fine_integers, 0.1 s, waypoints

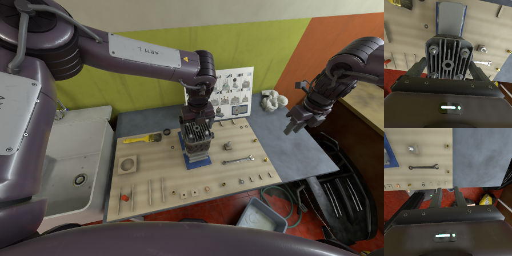R 481 -361 1053, 0 0 -100, 30 -95 0, 30. L 497 2 1020, 0 0 -100, 31 -95 0, 105. Base. Head 3 52. Camera 132 2 1495, 61 3 -79, 5 -100 0
48142,-36096,105274,-31033,-4730,-29,2985,49711,238,102024,-31006,-4956,6,10483,0,0,0,525,9079

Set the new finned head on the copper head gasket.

48163,-36177,105215,-31017,-4848,112,2985,49665,237,102046,-30927,-4935,-75,11000,46,-13,-6,351,9059
